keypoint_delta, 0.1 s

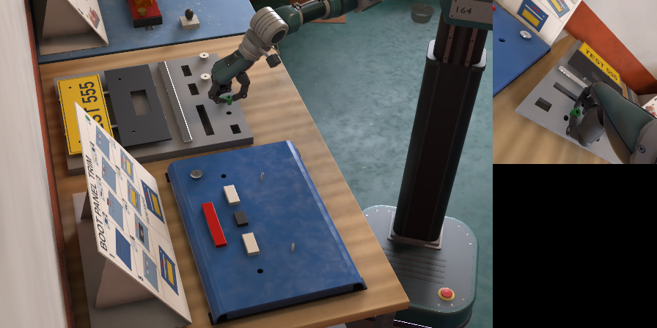R -32 1209 1525, 0 100 0, -96 0 -27, 6, tips 18 32 106, 19 60 108, 6 44 66, -10 41 59, -22 40 53. Base. Camera 1271, 1 68 73, 100 -1 0

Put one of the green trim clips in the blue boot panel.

R506478460495500499504500501t500501499i500497499m500500500r500500500l500500501 B500500500
